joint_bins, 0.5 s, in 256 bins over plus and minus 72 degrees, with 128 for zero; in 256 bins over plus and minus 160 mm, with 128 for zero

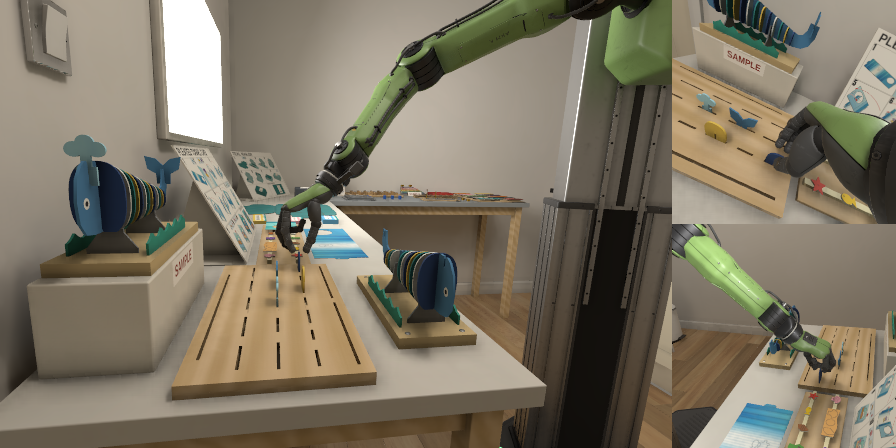R joints -46 65 65 -9 124, 208 -693 65, 21 5 -98, 38 -92 4, 14, tips 15 32 124, 24 61 125, 6 62 125, -10 40 66. Torso joints 845. Base. Camera 904 -457 250, -96 -22 -18, -23 97 3

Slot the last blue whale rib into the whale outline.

131 126 126 129 124 39 128 128 128 128 128 128 128 128 128 128 128 128 122 128 128 128
